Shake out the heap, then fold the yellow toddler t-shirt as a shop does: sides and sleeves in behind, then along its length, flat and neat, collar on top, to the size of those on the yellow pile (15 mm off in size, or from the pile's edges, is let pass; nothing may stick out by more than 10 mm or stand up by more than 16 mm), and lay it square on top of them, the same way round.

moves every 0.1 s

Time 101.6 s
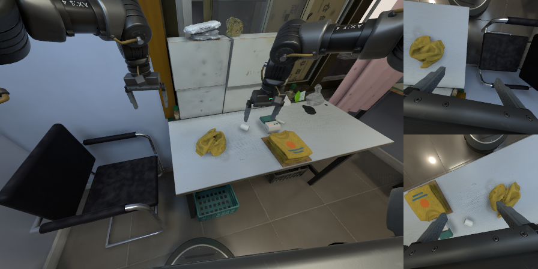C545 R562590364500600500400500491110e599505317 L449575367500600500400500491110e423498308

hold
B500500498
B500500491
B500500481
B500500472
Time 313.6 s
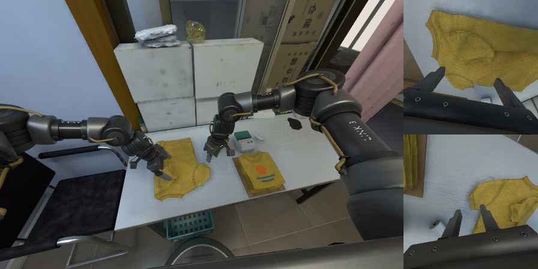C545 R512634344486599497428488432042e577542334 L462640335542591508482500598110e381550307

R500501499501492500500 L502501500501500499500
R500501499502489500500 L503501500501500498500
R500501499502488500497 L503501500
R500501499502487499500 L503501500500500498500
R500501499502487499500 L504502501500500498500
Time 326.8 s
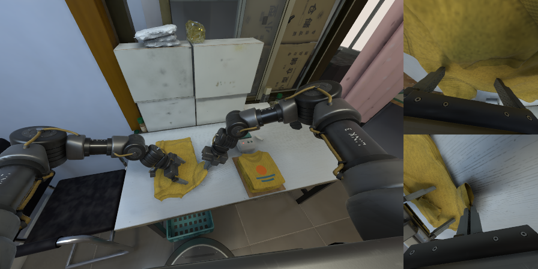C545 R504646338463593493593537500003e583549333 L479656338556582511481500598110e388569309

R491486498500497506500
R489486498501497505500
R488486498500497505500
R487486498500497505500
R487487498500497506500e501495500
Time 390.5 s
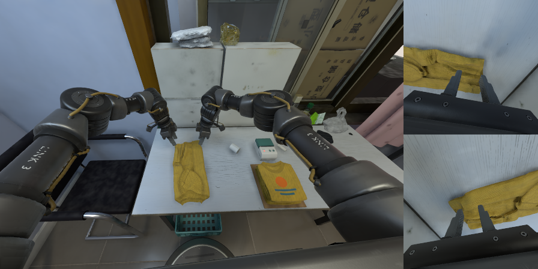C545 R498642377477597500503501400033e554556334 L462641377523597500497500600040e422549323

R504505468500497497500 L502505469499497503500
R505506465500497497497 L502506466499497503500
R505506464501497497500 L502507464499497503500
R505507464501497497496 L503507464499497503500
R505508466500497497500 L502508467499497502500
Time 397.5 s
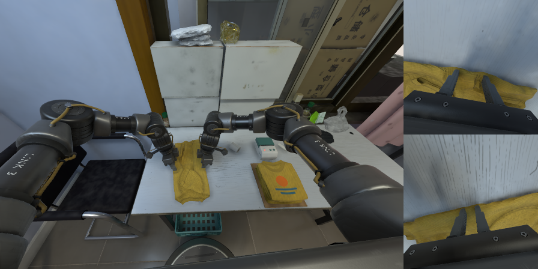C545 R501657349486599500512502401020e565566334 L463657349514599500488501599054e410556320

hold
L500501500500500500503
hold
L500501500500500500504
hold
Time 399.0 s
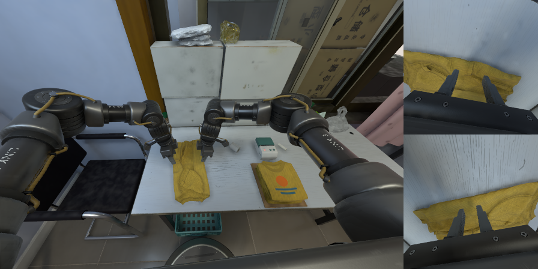C545 R501644353484599500512502401027e567559335 L463644353515599500488502599053e408548320

R493495531500499504504 L501494527500499497497
R493495537500499505500 L501495531500499497500
R492495540500499505503 L500495534500499497496
R491495541501499505500 L501496535500499497500e523498505
R491495541501499505503 L501496535500499497497e526501505
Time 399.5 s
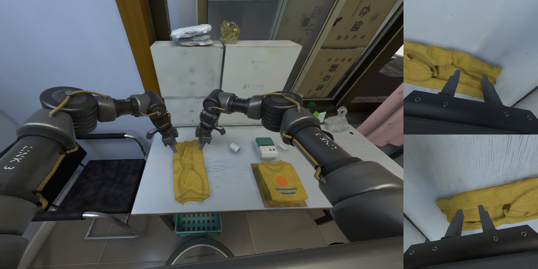C545 R497642372476597499514503401037e560557335 L464641369520598500486503599043e416548322

R492496539501499505500 L501496533500499497500
R493497535500499504504 L500497529500499497497
R494497529500500504500 L500497524501499498500
R495497522501500503500 L501498518
R498498513 L501498511
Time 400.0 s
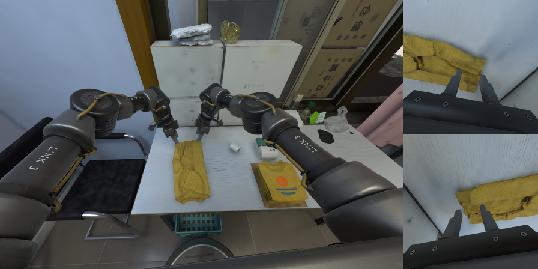C545 R494640386470595499515504401041e543558332 L464640381524597500485503599040e429550323

L501499504500500499500
hold
L499500500
hold
R500501501500501501497 L500501502501500500497
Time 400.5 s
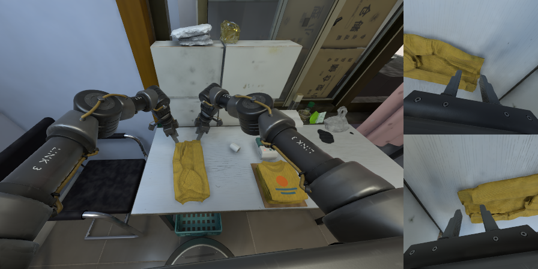C545 R493640387469595500515504401041e540558332 L464640382525597500485504599040e430551323

R500503503499502503500 L500503504501501499500
R499507506498503504500e491508496 L500506506501502498500
R498508509498503505500e483513493 L500508508501502498500
R496508511498504506500 L500510510502502498497
R497509512498504506500 L500510511502503497500
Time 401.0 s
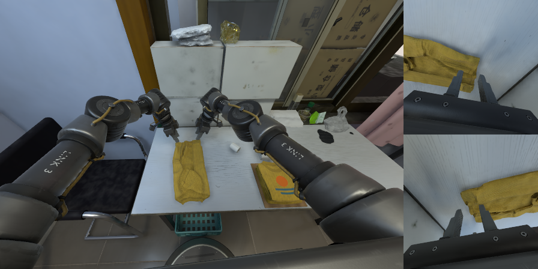C545 R493643391462592498509502400038e535563330 L464643386528596501489502599034e434555323

R497510511498504506496 L500510510502503497497
R498511508498503505500 L501511508502502498500
R499511505 L500511505501501499500
R499512503500501502500 L500512502501501499500
R499513501 L499513501
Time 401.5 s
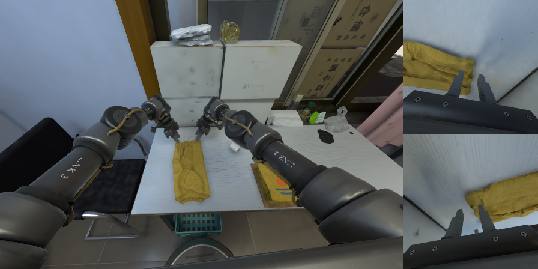C545 R492649394456590498505500400034e534571328 L464649388531595502492500600031e439563322

R500514500 L500515500
R500515500 L500514500
R500514501 L500514500
R500512500 L500512500
R500509499e508501502 L500510500
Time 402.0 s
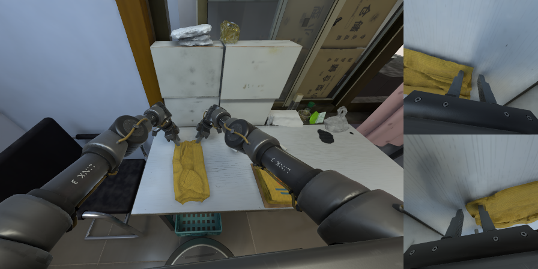C545 R492656394456590498505500400034e535577326 L464656388531595502492500600031e442570321

R500506499e510495505 L500506500
hold
hold
hold
R500503500500500500495 L500502500500500500497
hold
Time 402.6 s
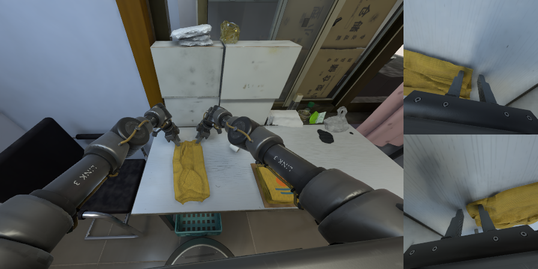C545 R492656394456590498505500400030e538576328 L464656389531595503492500600031e443571321

hold
R500503500500500499500 L500502500
R500503500500500499496 L500502500500500500496
R500503499 L500502499
R500503499500500500496e500499500 L500502499500500500495
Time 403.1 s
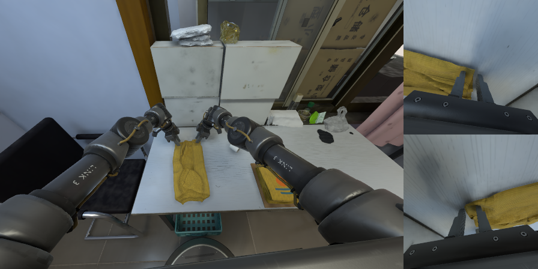C545 R492656394456590498505500400025e537576328 L464656388531595503492500600024e442571321

R500503498e501498501 L500502498
R500503497500500500496e502496502 L500502498500500500496
R500503497e504494503 L500503497
R500503497500500499496 L500502498500500500497
R500503497 L500502497
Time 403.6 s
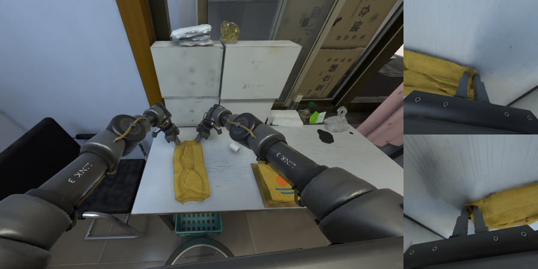C545 R492656393456590498505500400013e539573329 L464656387531595503492500600013e440569321

R500504497500500500496 L500503497500500500497
R500504496
R501504496500500500497 L500503497499500500497
hold
R500504497 L500503498
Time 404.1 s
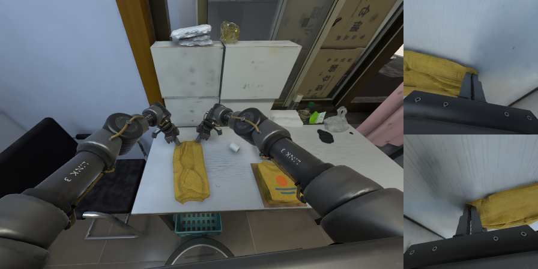C545 R492656392456590499505501400005e542570331 L464656386531595502492500600003e438568322

hold
L500503498500500500495
hold
R500504498
hold
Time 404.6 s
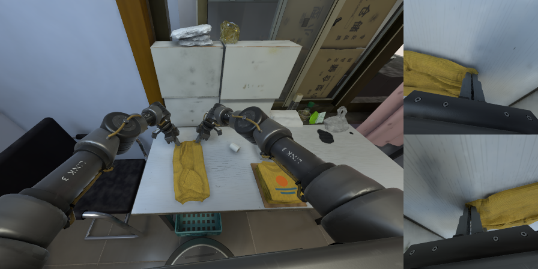C545 R492656391456590499505501400005e542569331 L464656386531595503492500600002e437568322

hold
hold
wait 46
R500500499 L500499499500499501500
R499495499500500499500e502492502 L501494498501499501500
R498489498502500499500e505489503 L501488498502499501500
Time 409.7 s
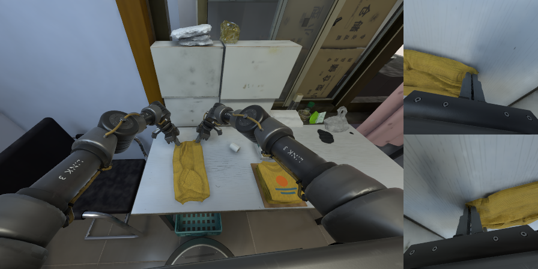C545 R492655391456590499504501400004e543567331 L465656385530595503491499600002e435566322

R498485498502500499500e508485504 L500484498
R500483496502501499500e512484506 L500483497502500500500
R501484497502501499500e513484506 L501484497502500500500
R501484496502500499500 L500485496502499500500
R501486495502500499500 L501486495502499500500
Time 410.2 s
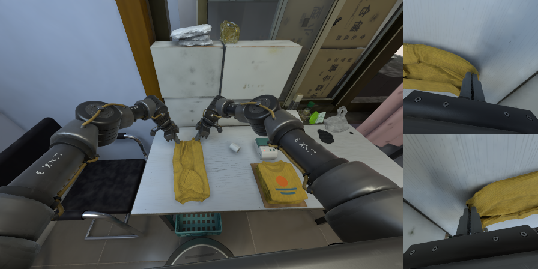C545 R491648389458591503504504400004e549560334 L465648384530595507490496599002e425558323

R501483493502501499500 L501484493502499500500
R501482491502501499500 L501482491503499501500
R501482491502500499500 L501483491
R501486491502500499500 L501486492502499500500
R501492495 L501492496501500500500
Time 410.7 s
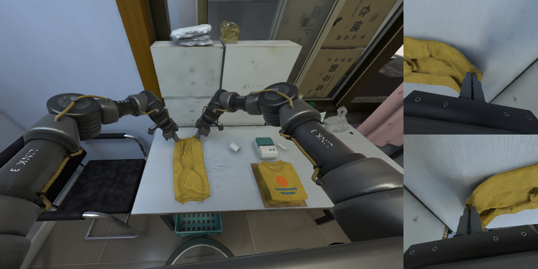C545 R492640385459591507503508400004e557551335 L465640380529595511488492599002e416552322

R500497498
hold
hold
hold
hold
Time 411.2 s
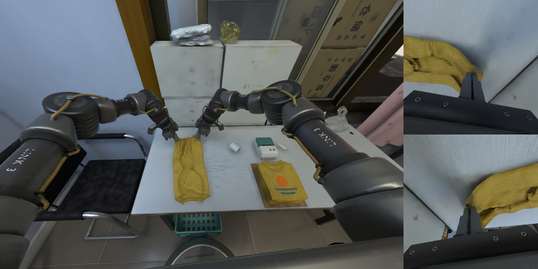C545 R492639385459591507503509400004e558550335 L465639380529595511489491599002e415551321

R501495496501501500500 L500495496501499500500
R501489491 L501490491502499500500
R502484487502501499500 L502484487503499501500
R502482484503500499500 L502483484503499501500
R503482482503501499500 L502483483503499501500
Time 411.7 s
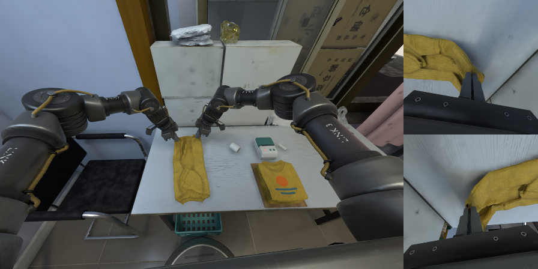C545 R493633380460591511502512401004e564545335 L466634374528595516487487598002e409548320

R503485481503501499500 L502485482502499500500
R503486480503501499500e514482498 L503486482503499500500
R503487479503500499500e512484498 L503487480503499501500
R503487478503500499500 L503488478503499501500
R503489477502501499500 L503489478503499501500
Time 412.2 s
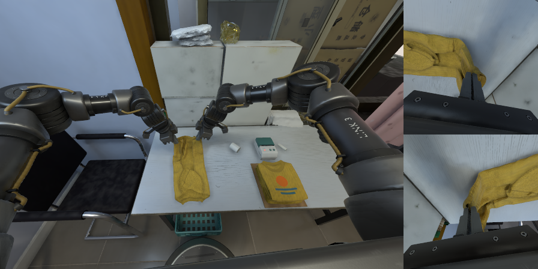C545 R494626369462591516500518402004e572538334 L467627365526594521485482597002e401543318

R503490477502501499500 L503491478
R503492476503500499500 L503492478502499501500
R503493476503500499500 L503494477503499500500
R503495475503501499500 L504495476503499500500
R503496475503501499500e502491498 L504496476503499501500
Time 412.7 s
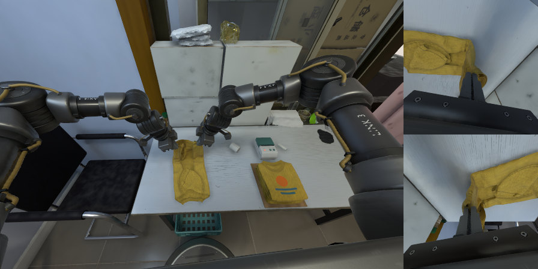C545 R496623357464591521499523403004e576534333 L469624353525593526484477596002e397541315

R504497475503500499500 L503497476503499501500
R504499475502500499500 L503499476503499501500
R504501475502501499500 L503500476503499501500
R503502475503501499500 L504502476503499501500e505497502
R503502475503500499500 L504503476502499501500e505495502
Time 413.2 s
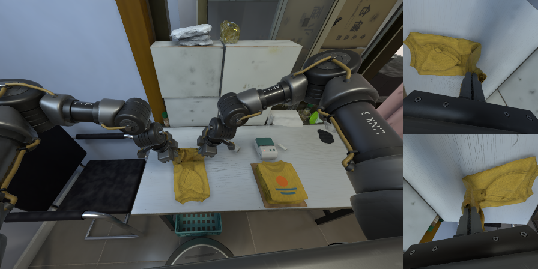C545 R498622345466590526499528404004e576531333 L471624341523592532482472594002e397540315

R503504475503500499500 L503504476502499501500
R504506476503501498500 L503505477503499501500
R503507477503501498500 L503507477503499501500
R503509477 L503508478503499501500
R503510477502500499500 L503509479503499501500
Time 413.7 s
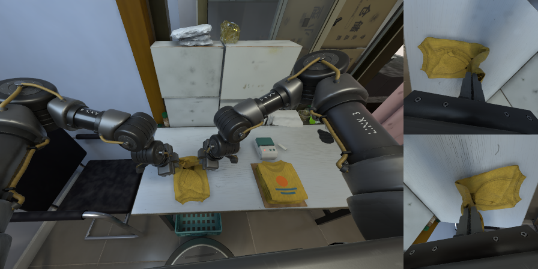C545 R499626333468590531499532405004e571531333 L472627330521591536481467593002e402540317

R503512478503500499500e480504502 L504511480503499501500
R503512479504501499500e474502501 L503512480503499501500
R502513480503501499500 L502513481503499500500
R502515481503501499500 L502515481503499501500
R502517482503500499500 L503516483503499501500e534504509
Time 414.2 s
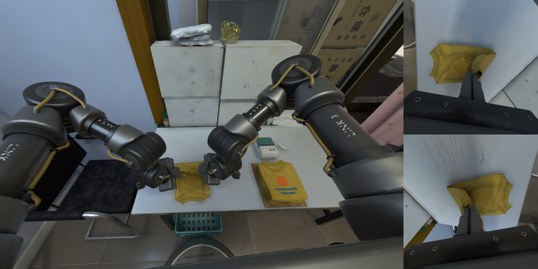C545 R501632323470588536498538407004e560534334 L474633320519589541480462590002e412544321

R503517484503500499500 L503516485503499501500e538498508
R503515487503500499500 L502514488503499501500e534500505
R501509492 L501508492e521503503
Le509501501
hold
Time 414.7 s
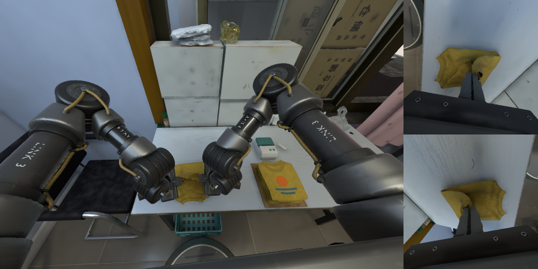C545 R501637318470587539499540409004e549539334 L474638316518588544479459589002e425545323

hold
hold
L500500500
hold
hold
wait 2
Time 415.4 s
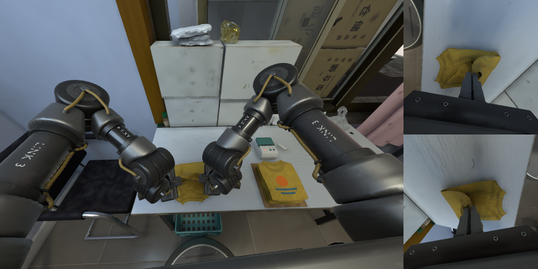C545 R501637318470587539499540409004e549539334 L474638316518588544479459589002e425545323

R501502498501501500500 L500502498501500500500
R501505496 L501504496
R501509494502500499500 L501507494502499500500e523502502
R501510493503500499500 L501509494502499501500e530499502
R501511492503500499500 L501510493502499501500e534499502
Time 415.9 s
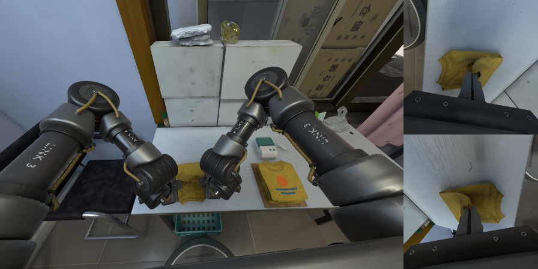C545 R502640316471586541498543410004e543542333 L474640314517587546479457588002e432546323

R501510493502501499500 L501509494502499501500e532500499
R501511495502501499500 L500510495503499501500
R501511496503500499500 L500511496
R501512496503500500495 L501512496502499501500
R500512496502500499500 L501511497502499500500
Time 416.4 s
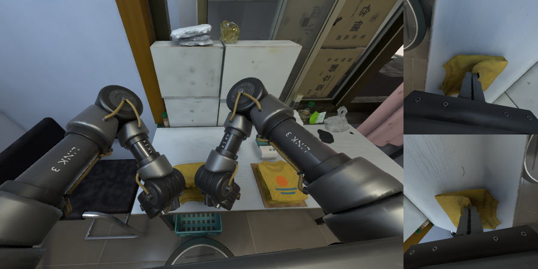C545 R502646314473585545498547412004e532547330 L474646311516585550478454586002e446549323

R500510497502500499500 L501507498
R500508498 L500503499501500500500
hold
R500501500501501500500
R501500500
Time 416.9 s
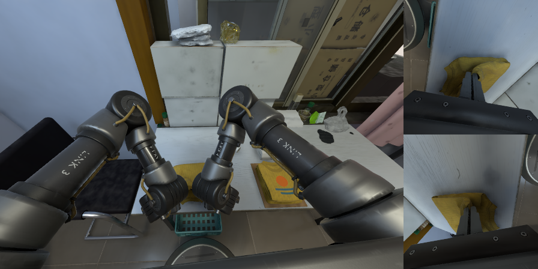C545 R502649313473584547498548413003e527551328 L475648311516585551478453585002e450551322

L500500500
hold
hold
hold
R500501499499499500500 L500502500499500500500
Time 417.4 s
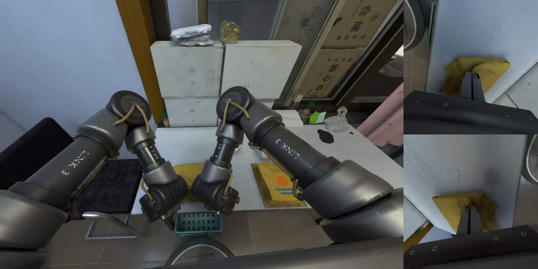C545 R502649313474584547498549413003e526551327 L475648311516585551478453585002e449551322

R500503499497499501500 L500503499498501499500
R500506499496499501500 L500505498497501498500
R501507499496499501500e535515511 L500506499496501498500
R500507498496499501500e538519510 L500507499496501498500
R500506498496499501500e538519509 L500506498496501498500
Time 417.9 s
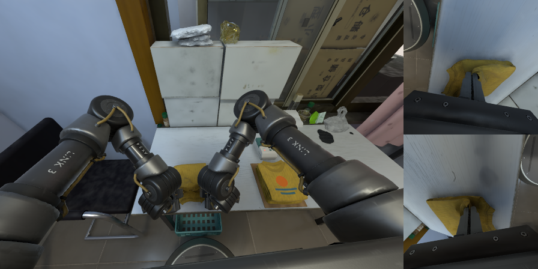C545 R502653312472587541499543410003e540556332 L475651310518587546478458588002e435556323

R500505499496499501500e533514507 L500505498497501498500
R501504499496499501500e525508503 L500504499497501498500
hold
R500501499 L500500500
hold
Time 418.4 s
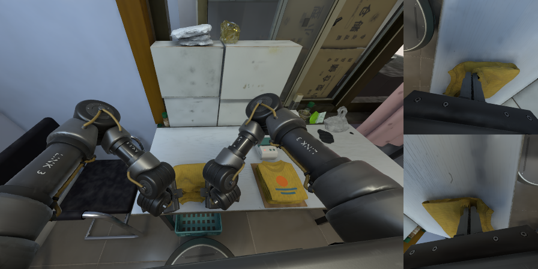C545 R502654312470588537500539408003e550559334 L475652310521588542478462590002e425558323

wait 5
R500500500
hold
hold
hold
hold
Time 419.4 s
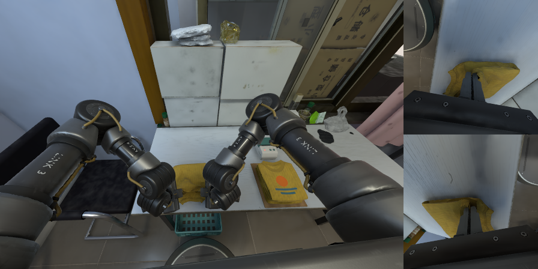C545 R502653312470588537500539408003e550560334 L475652310521588542478462590002e425558323

R500500499498499500510 L500500499498501500510
R500500498496499500507 L500500498496501500508
R500500498494499499500 L500500498494501499500
R500500498493498499505 L501499498493502499510
R500499498492498499500 L500499497492502499500
